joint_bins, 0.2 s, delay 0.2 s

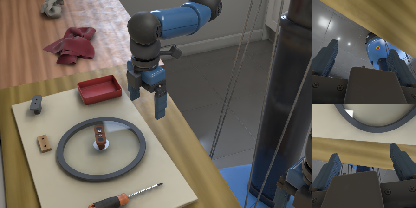R joints -17 6 103 0 -109 17, 450 -105 146, 0 0 -100, 0 -100 0, 94. L joints 23 19 95 0 -114 -23, 504 393 200, 0 0 -100, 0 -100 0, 94. Torso joints 845. Base. Camera 967 542 801, -51 -60 -62, -76 65 -1

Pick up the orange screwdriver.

128 128 128 128 128 128 255 128 128 128 128 128 128 255 128 133 129 131
